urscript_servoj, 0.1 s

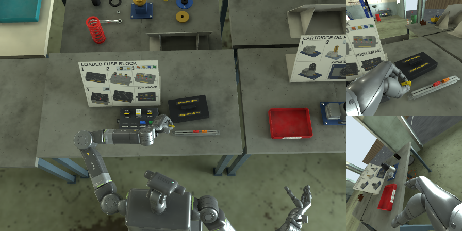R joints 144 146 -72 115 -94 77 -100, 175 -649 187, 95 20 -24, 12 -95 -30, 96, tips 15 -12 123, 21 106 124, 4 106 125, -13 107 122, -28 104 102. L joints 105 32 -82 120 60 -73 107, 476 -26 120, 4 -52 -86, -100 -7 0, 0, tips 15 -37 124, 17 -55 126, 6 -45 63, -10 -42 56, -22 -41 51. Torso joints 190. Base. Camera -64 -101 1783, 34 4 -94, 6 -100 -2
servoj([2.5154, 2.5540, -1.2574, 2.0117, -1.6346, 1.3381, -1.7392]) # right
rq_move(0) # right
set_thumb([0.015, -0.012, 0.123]) # right
set_index([0.021, 0.106, 0.124]) # right
set_middle([0.004, 0.106, 0.125]) # right
set_ring([-0.013, 0.107, 0.122]) # right
set_little([-0.028, 0.104, 0.102]) # right
servoj([1.8338, 0.5645, -1.4247, 2.0981, 1.0446, -1.2760, 1.8748]) # left
rq_move(255) # left
set_thumb([0.015, -0.037, 0.124]) # left
set_index([0.017, -0.055, 0.126]) # left
set_middle([0.006, -0.045, 0.063]) # left
set_ring([-0.010, -0.042, 0.056]) # left
set_little([-0.022, -0.041, 0.051]) # left
set_torso([0.190])
set_base([0.000, 0.000, 0.0000])

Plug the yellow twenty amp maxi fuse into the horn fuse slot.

servoj([2.5156, 2.5542, -1.2587, 2.0104, -1.6355, 1.3377, -1.7401]) # right
servoj([1.8332, 0.7279, -1.4203, 2.1467, 1.0994, -1.2162, 1.7747]) # left
set_thumb([0.017, -0.052, 0.119]) # left
set_index([0.019, -0.040, 0.120]) # left
set_ring([-0.010, -0.044, 0.055]) # left
set_little([-0.021, -0.041, 0.051]) # left
